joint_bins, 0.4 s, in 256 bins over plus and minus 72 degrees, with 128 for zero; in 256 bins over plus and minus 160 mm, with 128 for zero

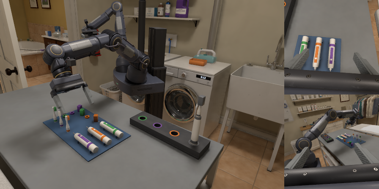R joints 22 2 5 119 59 94 59, 316 -117 334, -5 100 -7, 100 5 -8, 110. L joints 29 51 -6 34 129 -83 90, 491 683 166, -29 56 -78, 89 46 0, 109. Torso joints 522. Base. Camera 508 1372 502, -35 -85 -40, -93 36 3

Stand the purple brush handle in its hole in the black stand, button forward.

128 128 128 128 128 128 128 255 134 137 129 133 126 140 136 109 128 128 128 128
